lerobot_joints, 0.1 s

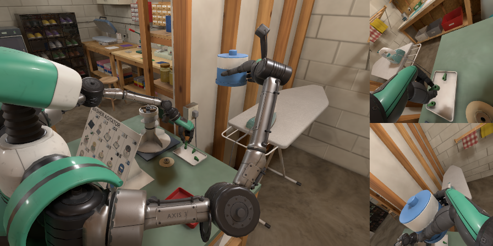R joints 81 39 -31 78 88 -66 58, 625 -152 523, 8 93 -37, 100 -9 -1, 91, tips 15 -11 123, 20 96 126, 3 95 126, -13 93 122, -28 94 107. L joints 99 25 -119 58 131 -36 -36, 648 103 97, 0 0 -100, -63 78 0, 0, tips 15 -37 125, 16 -58 126, 6 -44 66, -10 -42 59, -22 -40 54. Torso joints 293. Base. Camera -12 -541 738, 61 61 -50, 71 -71 0
{"right_j1.pos": 80.9, "right_j2.pos": 39.0, "right_j3.pos": -31.1, "right_j4.pos": 77.8, "right_j5.pos": 87.7, "right_j6.pos": -66.0, "right_j7.pos": 58.2, "right_grip.pos": 95, "right_thumb_x.pos": 14.5, "right_thumb_y.pos": -10.8, "right_thumb_z.pos": 123.4, "right_index_x.pos": 20.1, "right_index_y.pos": 95.6, "right_index_z.pos": 126.2, "right_middle_x.pos": 3.3, "right_middle_y.pos": 95.2, "right_middle_z.pos": 126.2, "right_ring_x.pos": -12.9, "right_ring_y.pos": 93.1, "right_ring_z.pos": 122.3, "right_little_x.pos": -27.8, "right_little_y.pos": 94.1, "right_little_z.pos": 107.3, "left_j1.pos": 98.8, "left_j2.pos": 24.8, "left_j3.pos": -119.3, "left_j4.pos": 58.3, "left_j5.pos": 131.0, "left_j6.pos": -36.3, "left_j7.pos": -36.2, "left_grip.pos": 0, "left_thumb_x.pos": 15.2, "left_thumb_y.pos": -37.1, "left_thumb_z.pos": 124.7, "left_index_x.pos": 15.8, "left_index_y.pos": -58.4, "left_index_z.pos": 125.9, "left_middle_x.pos": 6.4, "left_middle_y.pos": -44.1, "left_middle_z.pos": 66.1, "left_ring_x.pos": -9.7, "left_ring_y.pos": -41.8, "left_ring_z.pos": 58.8, "left_little_x.pos": -21.7, "left_little_y.pos": -40.5, "left_little_z.pos": 53.7, "t1.pos": 292.5, "forward.pos": 0.0, "left.pos": 0.0, "turn_left.pos": 0.0}

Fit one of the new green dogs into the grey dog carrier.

{"right_j1.pos": 80.9, "right_j2.pos": 39.1, "right_j3.pos": -31.1, "right_j4.pos": 78.0, "right_j5.pos": 87.8, "right_j6.pos": -66.1, "right_j7.pos": 58.3, "right_grip.pos": 79, "right_thumb_x.pos": 16.5, "right_thumb_y.pos": 24.2, "right_thumb_z.pos": 127.4, "right_index_x.pos": 19.9, "right_index_y.pos": 75.6, "right_index_z.pos": 127.2, "right_middle_x.pos": 4.6, "right_middle_y.pos": 83.1, "right_middle_z.pos": 125.7, "right_ring_x.pos": -12.8, "right_ring_y.pos": 89.9, "right_ring_z.pos": 122.5, "right_little_x.pos": -27.8, "right_little_y.pos": 94.9, "right_little_z.pos": 107.4, "left_j1.pos": 106.2, "left_j2.pos": 30.2, "left_j3.pos": -122.7, "left_j4.pos": 65.4, "left_j5.pos": 129.8, "left_j6.pos": -37.1, "left_j7.pos": -29.5, "left_grip.pos": 1, "left_thumb_x.pos": 16.2, "left_thumb_y.pos": -43.5, "left_thumb_z.pos": 122.7, "left_index_x.pos": 16.8, "left_index_y.pos": -50.9, "left_index_z.pos": 123.9, "left_middle_x.pos": 6.3, "left_middle_y.pos": -44.1, "left_middle_z.pos": 67.3, "left_ring_x.pos": -9.7, "left_ring_y.pos": -42.0, "left_ring_z.pos": 59.3, "left_little_x.pos": -21.5, "left_little_y.pos": -40.1, "left_little_z.pos": 54.2, "t1.pos": 292.3, "forward.pos": 0.0, "left.pos": 0.0, "turn_left.pos": 0.0}
